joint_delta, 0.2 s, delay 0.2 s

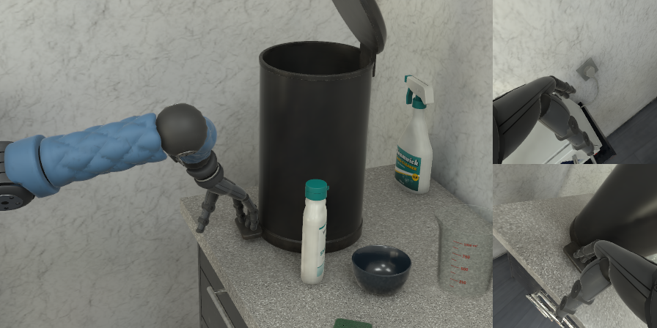R joints 40 112 -71 105 64 -49 86, 272 -692 51, -5 11 -99, 33 -94 -12, 96, tips 17 -13 122, 29 106 123, 6 108 124, -18 107 121. L joints 112 5 -81 85 73 -96 78, 495 -54 328, 0 0 -100, -100 0 0, 96, tips 17 13 122, 29 -106 123, 6 -107 125, -18 -107 121. Torso joints 475. Camera -1305 -377 958, 88 -21 -43, -23 -97 0

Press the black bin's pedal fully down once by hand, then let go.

R495484489479532518474500m500498502 L501497500495500500498500
